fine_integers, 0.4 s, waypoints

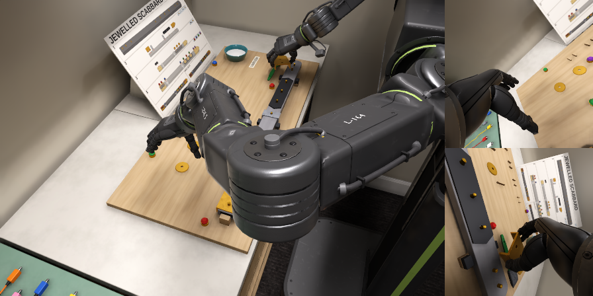R 408 -331 88, 16 -36 -92, 91 41 0, 47, tips 12 8 104, 20 68 105, 5 68 105, -9 36 47, -18 35 43. L 501 237 184, 0 0 -100, -100 0 0, 81, tips 13 10 103, 18 -89 104, 3 -90 105, -11 -90 102, -24 -88 86. Base. Camera 190 703 744, 28 -64 -71, -93 -37 -3
40755,-33062,8808,15071,23389,-3109,4706,1164,818,10442,2043,6757,10526,489,6812,10538,-887,3562,4717,-1830,3481,4284,50137,23725,18441,22207,-22210,-28,8060,1267,1037,10330,1772,-8907,10424,335,-8957,10524,-1053,-9008,10211,-2367,-8791,8572,0,0,0

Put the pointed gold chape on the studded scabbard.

37628,-37753,8189,19904,19989,-4276,3230,1242,2615,10245,1906,5806,10435,544,5949,10313,-857,3535,4734,-1793,3482,4276,50140,23729,18440,22213,-22212,-30,8060,1267,1037,10330,1772,-8907,10424,335,-8957,10524,-1053,-9008,10211,-2367,-8791,8572,4,7,1
